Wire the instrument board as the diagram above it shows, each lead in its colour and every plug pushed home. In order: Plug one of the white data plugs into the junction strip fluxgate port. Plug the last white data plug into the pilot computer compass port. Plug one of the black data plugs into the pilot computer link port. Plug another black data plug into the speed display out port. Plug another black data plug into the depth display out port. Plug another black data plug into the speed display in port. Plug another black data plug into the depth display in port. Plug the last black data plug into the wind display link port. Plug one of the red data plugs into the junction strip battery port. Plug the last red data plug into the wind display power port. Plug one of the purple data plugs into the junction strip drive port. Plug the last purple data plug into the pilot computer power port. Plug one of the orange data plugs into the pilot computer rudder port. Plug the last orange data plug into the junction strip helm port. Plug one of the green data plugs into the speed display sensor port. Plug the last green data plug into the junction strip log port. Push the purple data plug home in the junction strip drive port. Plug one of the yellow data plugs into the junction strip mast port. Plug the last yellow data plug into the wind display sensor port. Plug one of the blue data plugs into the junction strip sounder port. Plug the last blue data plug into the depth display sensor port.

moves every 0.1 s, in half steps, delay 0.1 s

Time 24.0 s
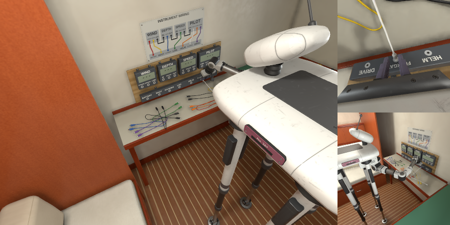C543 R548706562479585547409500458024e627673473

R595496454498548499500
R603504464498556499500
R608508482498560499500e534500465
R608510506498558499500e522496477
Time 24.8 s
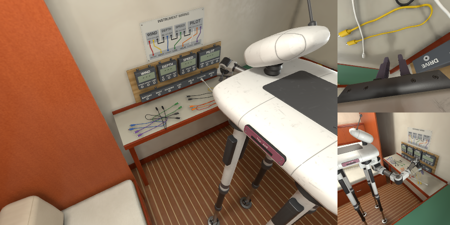C543 R591706556518586547406500535024e640671462

R605510525500556500500e495494506
R602514517500554500500
R596522512500548500500
R575532511500532500500
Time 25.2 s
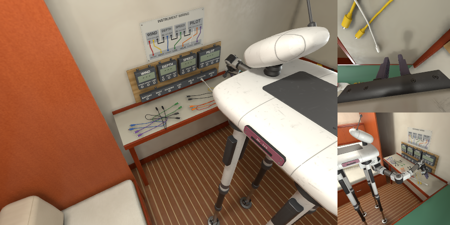C543 R613708562534587536428500569024e638671463

R548540511501516498500
R523532508
R507516503
R502502501e500494500
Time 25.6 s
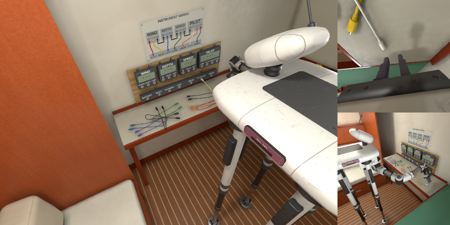C543 R625715564540587531439500579024e637675464

hold
hold
R492496489497500501500
R480484471
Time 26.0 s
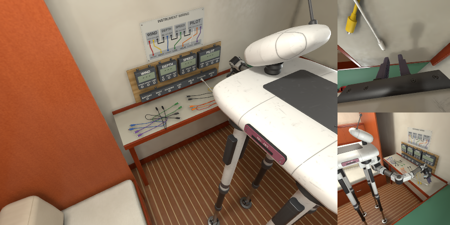C543 R625715564540586531439500579024e637674464

R471476453499502502500
R464474441499504502500e522494477
R474492452
R493522477497502501500
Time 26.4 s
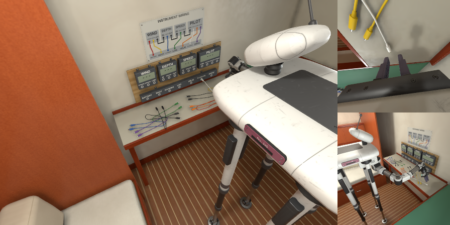C543 R619711555539587530440500580024e640673460

R506530496
hold
hold
R502502501
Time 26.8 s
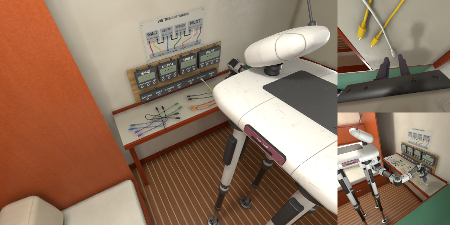C543 R619715553539587528441500581024e641676459

R508518506503496499500
R514532509503494499500
R517534510501494498500
R517530510
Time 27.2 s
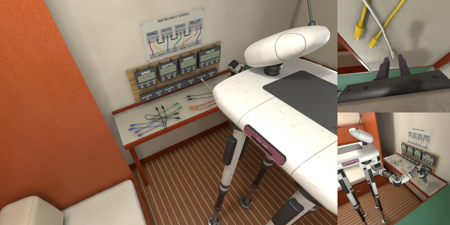C543 R620718554539587530439500579024e642678458

R514526509e502504496
R510522507
R505512504
hold
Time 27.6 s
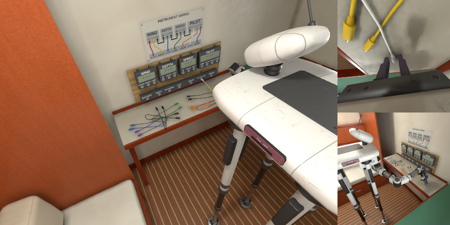C543 R623723555539587531438500578024e642679457

R500504500500500500476
hold
hold
hold
hold
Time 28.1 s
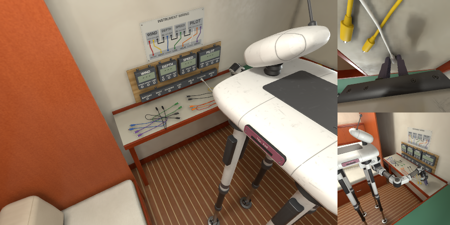C543 R623724556539587531438500578012e642679457

hold
hold
hold
R501482498
R500458500
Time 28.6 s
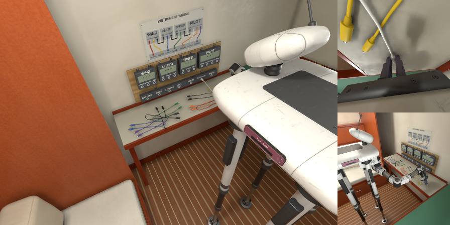C543 R623724556539587531438500578011e642680457

R495434502500496500500
R487426500500488500500e503464504
R464420501500470500500e509458495
R442422501500454500500e511460492
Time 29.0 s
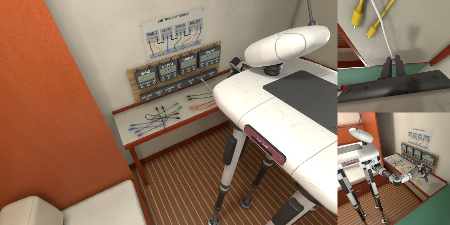C543 R621710556537587533433500574011e642674458

R421428498500442500500e508470493
R411436496500438500500e504480495
R402446492499436502500e499482502
R397458489499436502500e497486505
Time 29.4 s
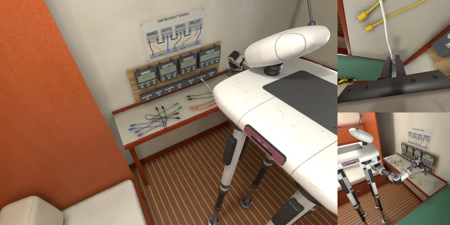C543 R604696555520587546408501540011e644667457

R395460488501438503500
R394462490499438502500
R394460501500436500500
R397460513500436500500
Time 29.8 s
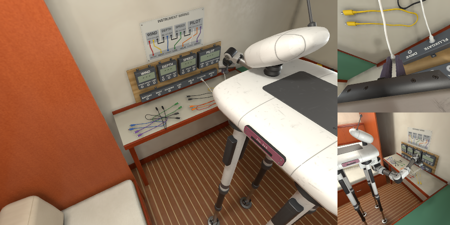C543 R582687553497587550400500494011e642665459

R409466528500446500500
R422474539500458500500
R444486544502474501500e459482536
R466496544
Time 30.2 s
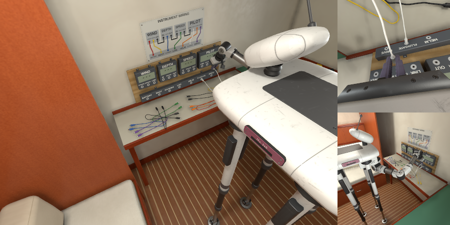C543 R565681558481587546408500461011e632664469

R487500527500498500500
hold
hold
hold
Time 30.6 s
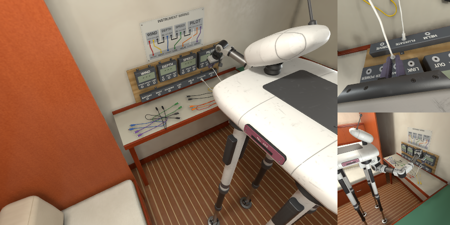C543 R561680564479587545410500457011e627661473

R500500500
R499500502
R495498511504500502500
R490496522505500503500
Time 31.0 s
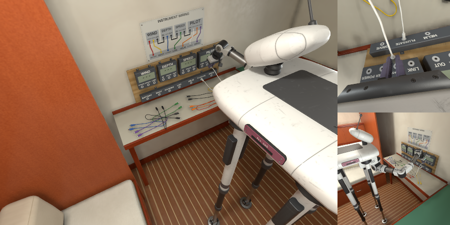C543 R561680565479587545410500457011e627661473

R489498524
R490500522
R491500520
R492502518502500501500
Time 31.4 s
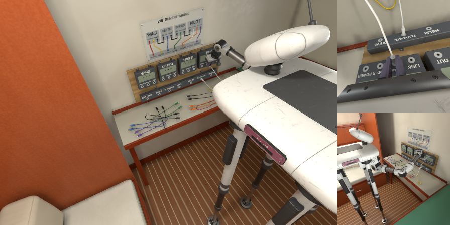C543 R558680569478586546410500457011e625662475

R490504522
R488504525
R489504524
hold
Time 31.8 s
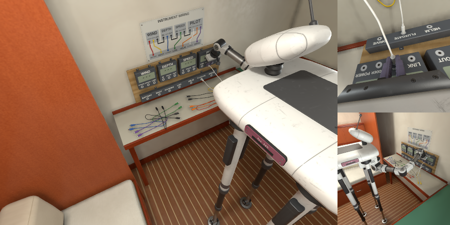C543 R558680571478586545410500456011e622661477

hold
R496502509
R499500502505500503514
R500500500
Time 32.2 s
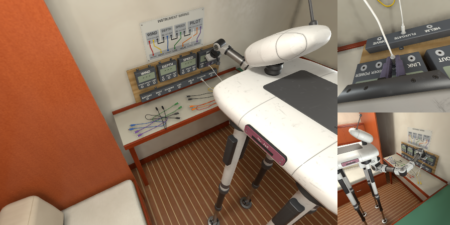C543 R557680571478586546410500457011e622661477

hold
hold
hold
hold
